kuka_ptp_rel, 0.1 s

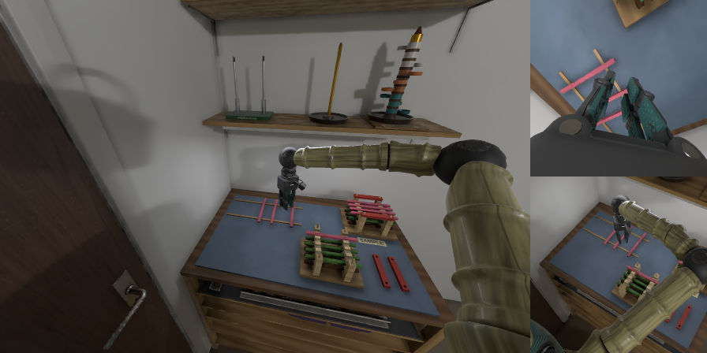R joints 111 40 64 99 -76 -77 27, 773 -180 167, -1 -1 -100, -44 90 -1, 22. Torso joints 670. Base. Camera 140 -10 693, 86 -9 -51, -11 -99 0

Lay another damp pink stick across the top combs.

PTP_REL {A1 -0.99, A2 -2.45, A3 0.04, A4 -2.99, A5 0.51, A6 0.38, A7 3.65}
